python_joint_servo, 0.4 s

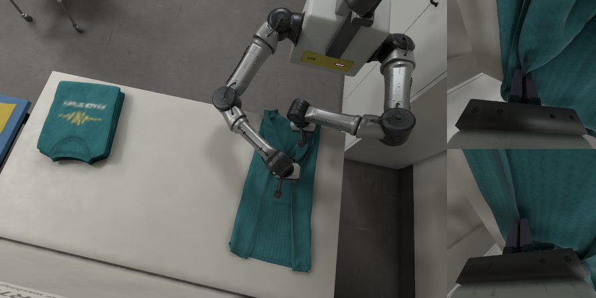R joints 70 24 -70 83 90 -73 -129, 585 -26 32, -2 53 -85, 3 -85 -53, 2. L joints 100 2 -110 109 -82 98 98, 375 3 34, 5 50 -87, -9 -86 -50, 4. Torso joints 175. Base. Camera 929 -274 1138, -33 -5 -94, -24 97 3
right.servo_j([1.213, 0.428, -1.214, 1.455, 1.570, -1.283, -2.257])
right.gripper.move(0.002)
left.servo_j([1.739, 0.032, -1.927, 1.895, -1.439, 1.704, 1.709])
left.gripper.move(0.004)
torso.move(0.175)
base.move(0.000, 0.000, 0.000)

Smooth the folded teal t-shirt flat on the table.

right.servo_j([1.240, 0.457, -1.193, 1.476, 1.596, -1.321, -2.253])
right.gripper.move(0.030)
left.servo_j([1.768, 0.011, -1.888, 1.877, -1.396, 1.728, 1.706])
left.gripper.move(0.034)
